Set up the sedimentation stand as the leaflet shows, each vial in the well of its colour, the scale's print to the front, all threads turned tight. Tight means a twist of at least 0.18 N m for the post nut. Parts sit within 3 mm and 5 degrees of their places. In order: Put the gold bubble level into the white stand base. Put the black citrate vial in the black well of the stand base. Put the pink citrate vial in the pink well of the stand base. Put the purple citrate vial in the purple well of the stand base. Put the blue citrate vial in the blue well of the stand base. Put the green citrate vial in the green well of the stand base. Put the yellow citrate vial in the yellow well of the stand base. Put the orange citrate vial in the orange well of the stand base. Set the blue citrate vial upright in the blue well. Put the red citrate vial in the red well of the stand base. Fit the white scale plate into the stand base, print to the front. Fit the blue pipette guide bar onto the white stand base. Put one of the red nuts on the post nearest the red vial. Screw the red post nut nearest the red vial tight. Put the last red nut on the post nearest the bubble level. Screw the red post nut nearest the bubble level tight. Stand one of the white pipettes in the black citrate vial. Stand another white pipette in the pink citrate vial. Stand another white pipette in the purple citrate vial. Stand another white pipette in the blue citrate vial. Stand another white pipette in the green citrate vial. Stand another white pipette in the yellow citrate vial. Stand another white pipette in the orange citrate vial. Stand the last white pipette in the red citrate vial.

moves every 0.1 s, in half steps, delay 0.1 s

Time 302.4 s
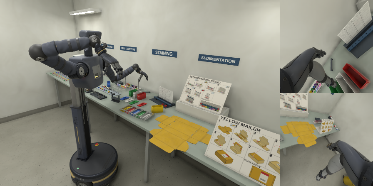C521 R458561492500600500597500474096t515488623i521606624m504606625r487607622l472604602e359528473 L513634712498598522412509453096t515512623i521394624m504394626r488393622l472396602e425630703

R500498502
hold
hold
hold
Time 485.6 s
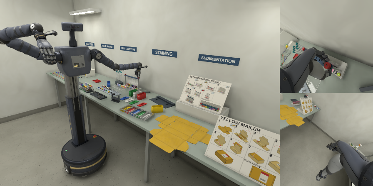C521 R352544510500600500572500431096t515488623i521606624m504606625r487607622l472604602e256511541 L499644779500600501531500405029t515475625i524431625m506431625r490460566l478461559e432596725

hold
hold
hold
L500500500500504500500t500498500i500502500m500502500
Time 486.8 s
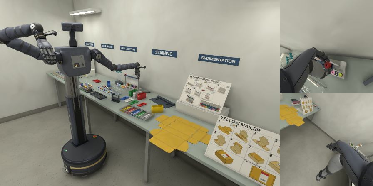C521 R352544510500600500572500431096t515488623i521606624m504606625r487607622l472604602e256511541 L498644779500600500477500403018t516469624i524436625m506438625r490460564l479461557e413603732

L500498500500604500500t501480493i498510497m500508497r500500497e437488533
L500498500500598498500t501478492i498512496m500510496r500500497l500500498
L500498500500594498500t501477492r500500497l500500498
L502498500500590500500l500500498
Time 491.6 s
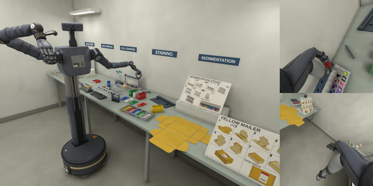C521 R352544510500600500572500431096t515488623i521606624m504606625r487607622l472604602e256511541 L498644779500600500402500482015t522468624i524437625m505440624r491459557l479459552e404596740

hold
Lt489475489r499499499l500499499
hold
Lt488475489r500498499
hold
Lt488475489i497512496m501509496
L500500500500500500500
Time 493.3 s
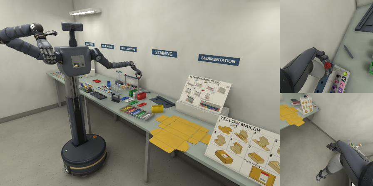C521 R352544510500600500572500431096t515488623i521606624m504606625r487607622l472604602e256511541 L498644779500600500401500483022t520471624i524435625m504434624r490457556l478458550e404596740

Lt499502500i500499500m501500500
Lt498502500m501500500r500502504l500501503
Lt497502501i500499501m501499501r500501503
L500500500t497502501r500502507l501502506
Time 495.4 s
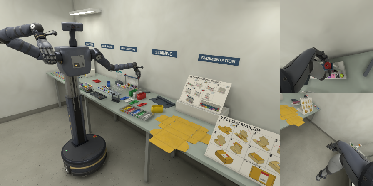C521 R352544510500600500572500431096t515488623i521606624m504606625r487607622l472604602e256511541 L498644779500600500465500406029t515475624i523432625m506432625r490460566l479460559e411602733

hold
L500500500
Lt500496500i500502500m501504500
L502500500500504500500i500503500m501505500
L500500500500506500500t500496500i500503500m500505500
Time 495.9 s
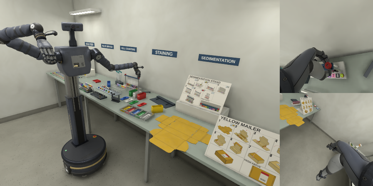C521 R352544510500600500572500431096t515488623i521606624m504606625r487607622l472604602e256511541 L498644779500600500465500406025t515473624i523433625m506434625r490460566l479460559e412602733

L500500500500508500500t500501500i500503500m500505500
L500500500500512500500i500503501m500501500
L500500500500524500500i500503500
L500500500500536498500t500496500i500501500m500503499
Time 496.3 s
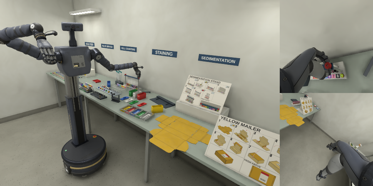C521 R352544510500600500572500431096t515488623i521606624m504606625r487607622l472604602e256511541 L498644779499600500457500410022t515474624i523436626m507437626r490460566l479460559e410602734

L500500500498554498500t501488497i499504498m499507497r500500498l500500498
L500500498498570500500t501486496i499505498m499508497r500500497
L500500500500578500500t501485496i499507498m500508497r500500497l501500497
L500498500500580498500t499484495i499509497m500509496r500500497
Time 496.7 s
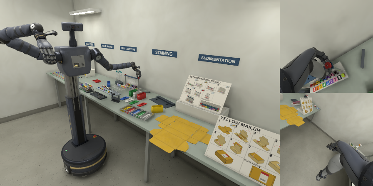C521 R352544510500600500572500431096t515488623i521606624m504606625r487607622l472604602e256511541 L498644779499600500423499436017t518470624i523436625m505439625r490460563l479460558e403599738

L502498498500576498500t496481493i499511496m500509496r500500497l501499498
L504498496500566498500t493479492i499513496m500509496r500500497l500500498
L502496496502540500500t491477491i498514495m501510495r500500497l500500498
L500496496502516500500t490476490m501511495l500500498
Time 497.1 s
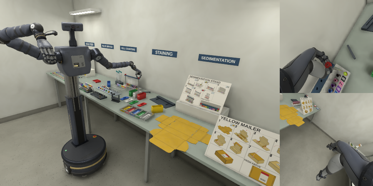C521 R352544510500600500572500431096t515488623i521606624m504606625r487607622l472604602e256511541 L498644780500600500402500480014t524468623i524438625m505441624r490460560l479460555e404596740

Lt489476490r500499497l500499498
L500498498t488476490l500499498
hold
Lt486475490r499499499l500499499
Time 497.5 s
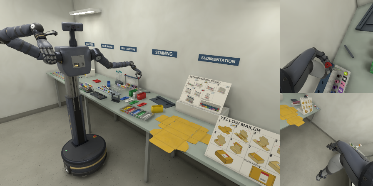C521 R352544510500600500572500431096t515488623i521606624m504606625r487607622l472604602e256511541 L498644780500600501401500483014t524468624i523438625m506441624r490459557l478459552e404596740

hold
Lt485475489i499512496m499510495r500498499
Lt493481493i500509497m500508496
Lt496494498i500503499m500503499r500501500
L500498498t500501500i500499500m501499500
Lt499502500i499498500m500498500
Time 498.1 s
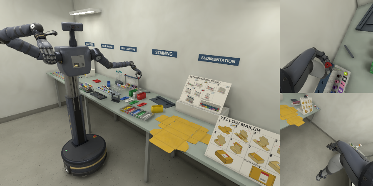C521 R352544510500600500572500431096t515488623i521606624m504606625r487607622l472604602e256511541 L498644780500600501401500483016t524469624i523437625m506441625r490458556l478458551e404596740

Lt499503500i499497500m500497500
Lt499504500i500496500m500496500
Li500498500
Li500501500
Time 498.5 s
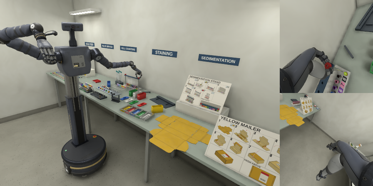C521 R352544510500600500572500431096t515488623i521606624m504606625r487607622l472604602e256511541 L499644779500600501401500484024t524473624i523433625m506436625r490459556l478458551e404596740

Lt498501500i500501500m500497500r500501502l500501501
Lt495501500i501499500m500497500r500501504l501502505
Lt494501501r500501507l500501504
Lt495501501i501498501m500498501
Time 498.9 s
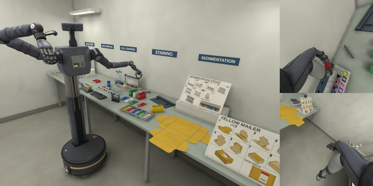C521 R352544510500600500572500431096t515488623i521606624m504606625r487607622l472604602e256511541 L499644779500600500401500484027t520475624i523433625m506433625r490460559l478460554e404596740

Lt496500501r500500504l500500502
Lt498500500m500499500
Lr500500502l500500502
L500496500t499502500i500498500m500498500l500500502
L500484500
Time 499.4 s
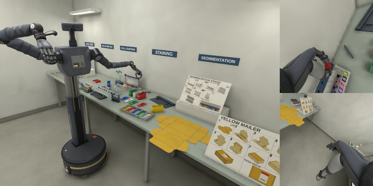C521 R352544510500600500572500431096t515488623i521606624m504606625r487607622l472604602e256511541 L498644779500600501401500484029t516475625i524432626m506431625r490460565l478460557e404596740

L500470500
L499466494l501501501
L501468484
L503468460
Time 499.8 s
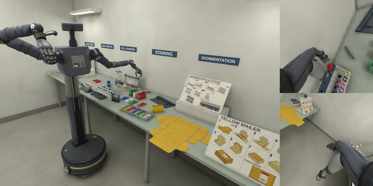C521 R352544510500600500572500431096t515488623i521606624m504606625r487607622l472604602e256511541 L498638778500600501401500484033t515477625i524430626m506429625r490460566l479461559e403594742

L507468435e480498506
L509464415
L510460401
L511458395498498500500
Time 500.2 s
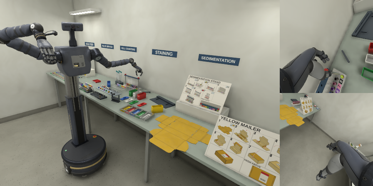C521 R352544510500600500572500431096t515488623i521606624m504606625r487607622l472604602e256511541 L500630764500600501401500484033t515477625i524430626m506429625r490460566l479461559e399594742

L513456397
L513454397
L513454398
L514458402
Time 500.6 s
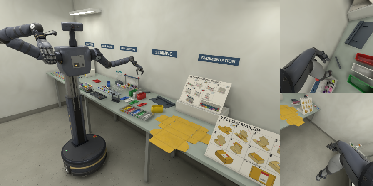C521 R352544510500600500572500431096t515488623i521606624m504606625r487607622l472604602e256511541 L503621741500600500401501483033t515477625i524430626m506429625r490460566l479461559e402594742

L512460411500498502500
L510470429
L508478453e522486500
L504490478e508490503
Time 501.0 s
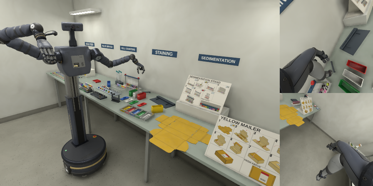C521 R352544510500600500572500431096t515488623i521606624m504606625r487607622l472604602e256511541 L505613724500600501402500482033t515477625i524430626m506429625r490460566l479461559e409591741

L499498494
hold
hold
B499500500
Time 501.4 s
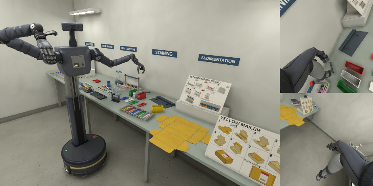C521 R352544510500600500572500431096t515488623i521606624m504606625r487607622l472604602e256511541 L505613722500600501402500482033t515477625i524430626m506429625r490460566l479461559e409591741

B490500500
B476500499
B461500499
L489496511498500498500 B453500499
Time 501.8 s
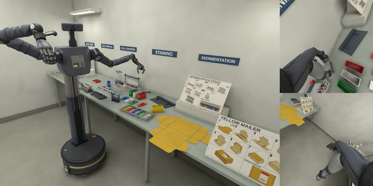C521 R348545513499600501572501430096t515488623i521606624m504606625r487607622l472604602e249511548 L502613725499600501402499482033t515477625i524430626m506429625r490460566l479461559e403591747

B452500499
B461500499
B477500500
B493500502
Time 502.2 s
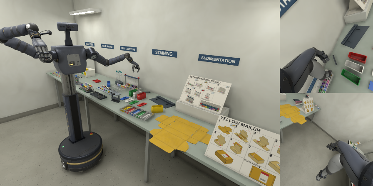C521 R331543530501600499572499430096t515488623i521606624m504606625r487607622l472604602e237511560 L486612740500600499402500483033t515477625i524430626m506429625r490460566l479461559e391591759

L515504485 B500500510
B501500522
L498500504 B501500535
R493494513 B500500547
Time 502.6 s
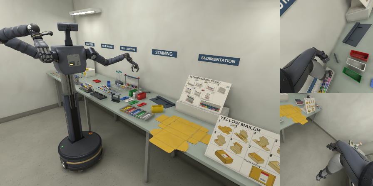C521 R340545527500600501575501433096t515488623i521606624m504606625r487607622l472604602e243511555 L485613745499600501402500478033t515477625i524430626m506429625r490460566l479461559e386591763

L493500511 B499500557
B499500565
R506502496 L502500498 B500500571
B501500575
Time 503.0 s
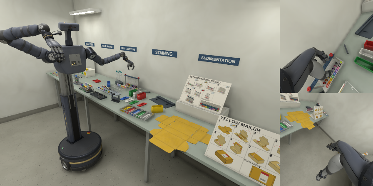C521 R361544536500600500585500448096t515488623i521606624m504606625r487607622l472604602e265510544 L466613776500600500408500461033t515477625i524430626m506429625r490460566l479461559e365591775

B501500577
R498498504 B500500576
B499500574
L498500502 B499500570
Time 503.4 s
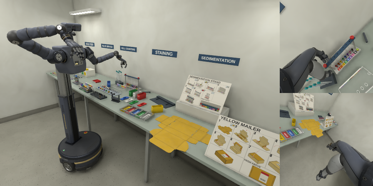C521 R390544549500600500595500468096t515488623i521606624m504606625r487607622l472604602e293510536 L436613807500600500419500442033t515477625i524430626m506429625r490460566l479461559e338591783

R498500498 B500500564
B500500555
B500500544
L502500498 B500500533
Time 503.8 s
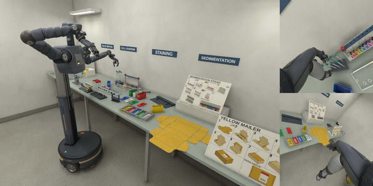C521 R408544565500600500599500486096t515488623i521606624m504606625r487607622l472604602e314510534 L408613827500600500431500428033t515477625i524430626m506429625r490460566l479461559e317591785

R498500498 L502500498 B500500521
hold
R498500496 L504498498
hold
